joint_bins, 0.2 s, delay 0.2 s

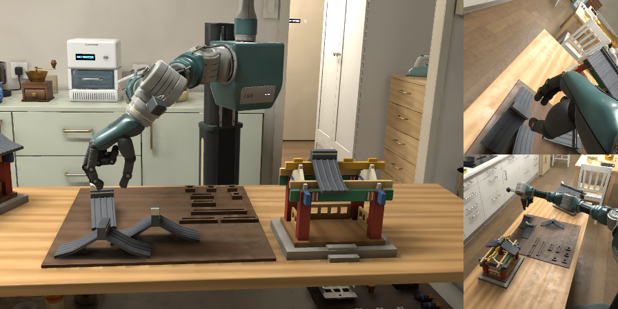R joints 75 58 -55 52 32 -106 91, 532 -629 163, -2 0 -100, -36 -93 1, 30, tips 15 24 125, 24 69 125, 7 69 125, -10 40 66, -22 39 59. Torso joints 645. Base. Camera 1487 -949 480, -82 52 -25, 53 85 3

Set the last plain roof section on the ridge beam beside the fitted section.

123 126 130 122 128 134 132 80 128 128 128 128 128 128 128 128 128 128 128 128 128 128 128 128 128 128 128
